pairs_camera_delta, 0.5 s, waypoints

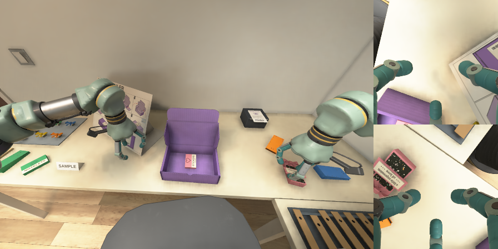R 365 152 437, 0 77 64, -100 0 0, 45, tips 0 -31 146, 26 15 147, -26 16 147. L -231 97 513, -1 76 65, -79 -40 47, 67, tips 0 41 147, 36 -21 147, -36 -21 146. Base. Head -7 40. Camera 515, 0 -76 -65

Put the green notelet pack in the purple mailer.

R: position x=+0 y=+0 z=-1 rotation rx=+0.2 ry=+0.0 rz=+0.0 grip=-1 thumb thumb_x=+0 thumb_y=+0 thumb_z=+0 index index_x=+0 index_y=+0 index_z=+0 middle middle_x=-1 middle_y=-1 middle_z=-1 | L: position x=-64 y=+3 z=-1 rotation rx=+0.0 ry=+3.0 rz=+2.7 grip=+35 thumb thumb_x=+0 thumb_y=+18 thumb_z=+0 index index_x=+15 index_y=-9 index_z=+0 middle middle_x=-15 middle_y=-9 middle_z=+0
